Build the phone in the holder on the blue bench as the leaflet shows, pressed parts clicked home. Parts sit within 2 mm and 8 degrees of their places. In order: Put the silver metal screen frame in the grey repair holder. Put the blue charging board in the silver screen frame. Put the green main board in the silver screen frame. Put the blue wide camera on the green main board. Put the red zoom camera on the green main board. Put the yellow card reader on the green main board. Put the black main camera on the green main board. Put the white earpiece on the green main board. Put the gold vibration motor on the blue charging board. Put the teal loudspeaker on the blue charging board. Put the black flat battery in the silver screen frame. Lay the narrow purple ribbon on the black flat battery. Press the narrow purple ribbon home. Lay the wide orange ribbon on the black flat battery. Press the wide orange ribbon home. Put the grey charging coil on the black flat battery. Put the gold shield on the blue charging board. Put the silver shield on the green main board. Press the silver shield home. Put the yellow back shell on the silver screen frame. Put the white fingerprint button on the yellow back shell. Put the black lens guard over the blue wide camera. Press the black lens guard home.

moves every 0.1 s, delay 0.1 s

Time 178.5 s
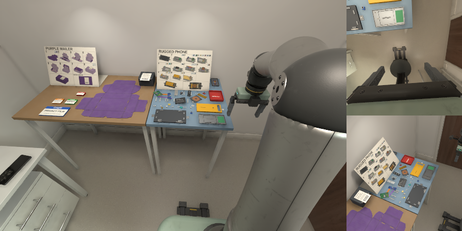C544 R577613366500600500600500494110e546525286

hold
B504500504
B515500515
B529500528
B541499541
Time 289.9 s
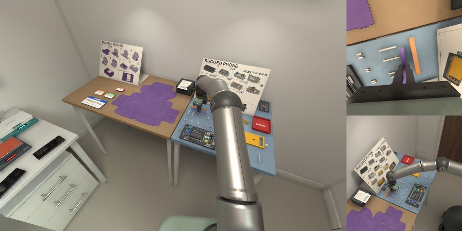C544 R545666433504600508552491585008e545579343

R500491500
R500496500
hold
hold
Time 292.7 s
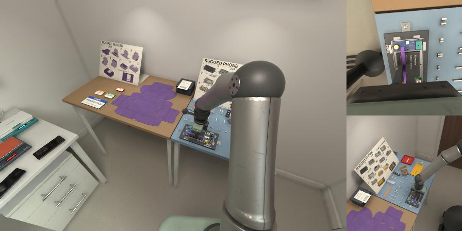C544 R535667380500600504538496592008e544542316

hold
hold
R500502500500500500506
hold
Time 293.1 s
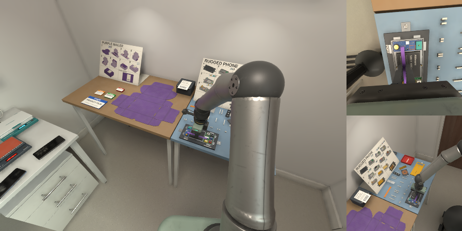C544 R535667380500600504538496592011e544542316

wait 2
R500499500
R500495499
R500493499499500500500
R500496500497500500500
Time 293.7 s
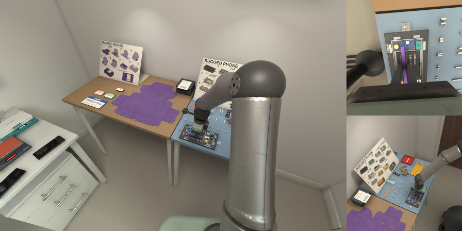C544 R535665380500600503538497592014e544542316

R500500501496500500486
hold
hold
hold
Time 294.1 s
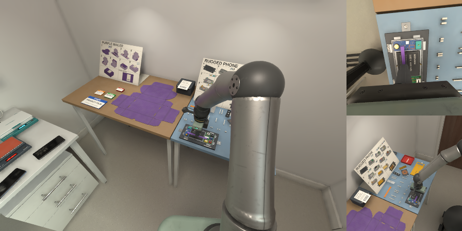C544 R535665380500600500538500592000e544543317

R500501500
R500503500
R500504500
R500504500
R500503500
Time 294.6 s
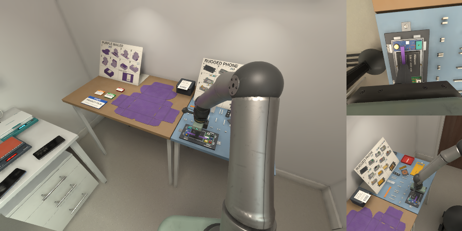C544 R535667380500600500538500592000e544543317

hold
hold
R500504500
R500507500
R500510500
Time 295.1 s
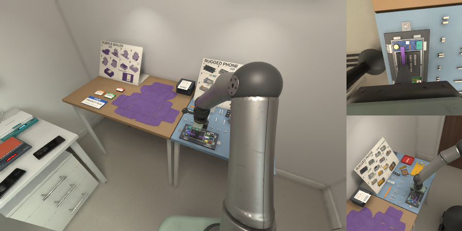C544 R535667380500600500538500592000e544543318

R500512500
R500513500
R500512500
R500508500
R500503500
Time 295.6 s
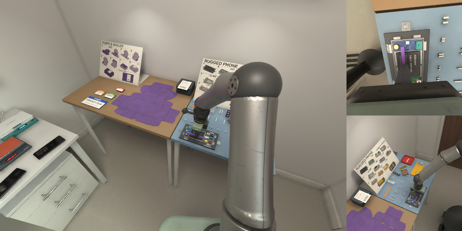C544 R535667380500600500538500592000e544543318

R500502500
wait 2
R499502500500499500500
R499501499500498500500
R500501500500500500500
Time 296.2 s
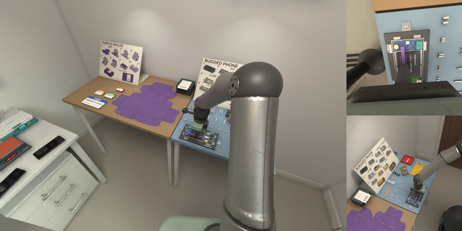C544 R535667380500600500537500593000e544543317

R502501501500503500500
R501501501
R500501501500499500500
R499502500
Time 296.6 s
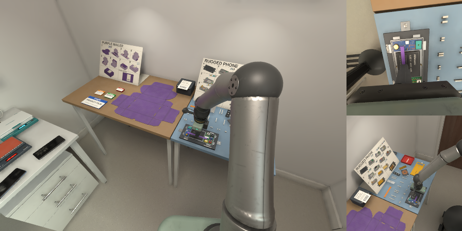C544 R535667380500600500539500592000e545543318

R500502499
hold
hold
R500505500
R500509500
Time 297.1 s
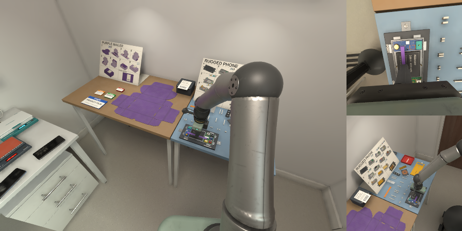C544 R535667380500600500538500592000e545543318

R500512500
R500514500
R500515500
R500514500
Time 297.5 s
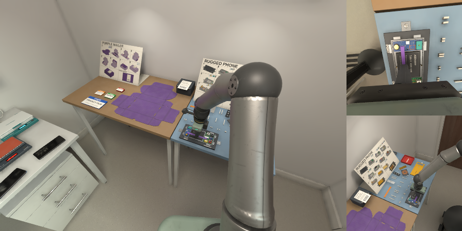C544 R535668380500600500538500592000e544544319

R500508500
R500502500
R500501500
hold
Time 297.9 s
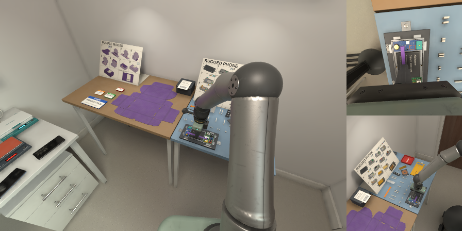C544 R535667380500600500538500592000e545544318

R500501500
hold
R500500500
R500497500
R500492499
R500488499
R501487504500500501510
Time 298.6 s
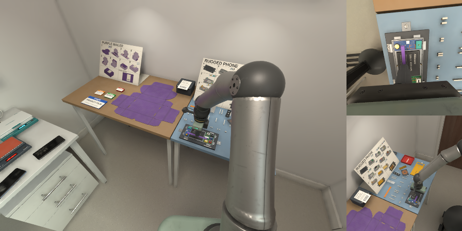C544 R535664379500600500538500592000e545542316

R505489527501500502508
R509493549502500504500
R510497558502500505505
R510498558502500505510
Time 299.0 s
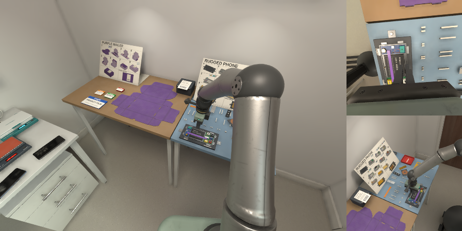C544 R538661394496600501538500592006e548546320

R509499556502500505500
R510501554503500505506
R509501551503500504500
R508501548502500504500
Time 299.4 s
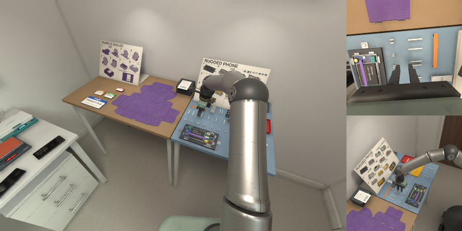C544 R542660419488599504538501592022e553561333

R507501543502500504500
R507502538502500503500
R505503532502500502500
R504504528502500502500
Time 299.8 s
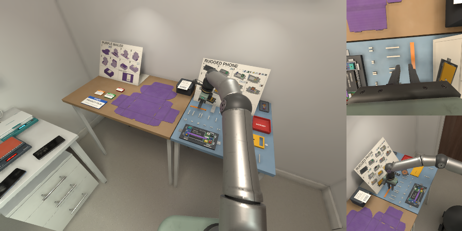C544 R545661438483598506538501593022e554588346

R503502517
R501501506
hold
hold
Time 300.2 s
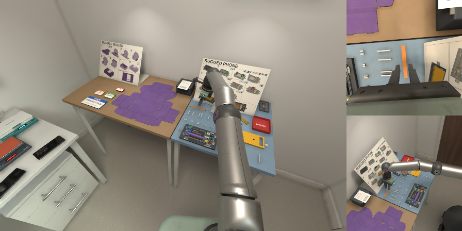C544 R546661443482598507538500593022e552598348

R504511499
R507521498
R504521499
R499515500
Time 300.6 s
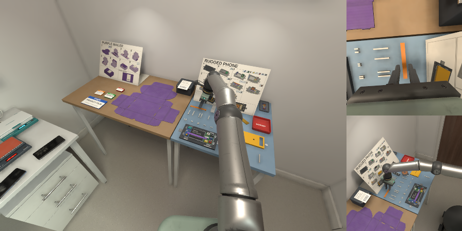C544 R548668442482598507538500593022e553599348

R498510500
R499506501
hold
hold
